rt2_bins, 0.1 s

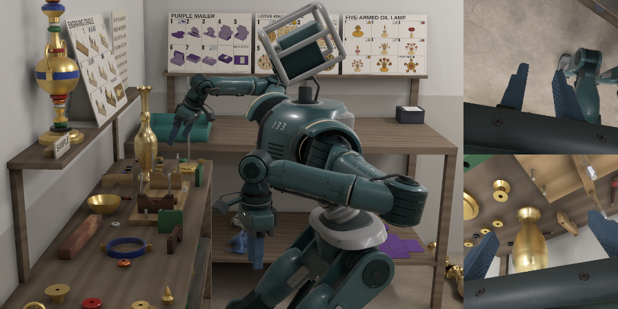R 310 -472 932, 35 -24 -91, 56 83 -1, 110. L 279 401 862, -1 1 -100, 1 -100 -1, 30. Base. Camera 622 1588 1420, -23 -94 -25, -97 24 1

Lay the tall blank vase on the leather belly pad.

0 129 124 128 126 124 130 1 128 128 128 128 128 128 184 128 128 128
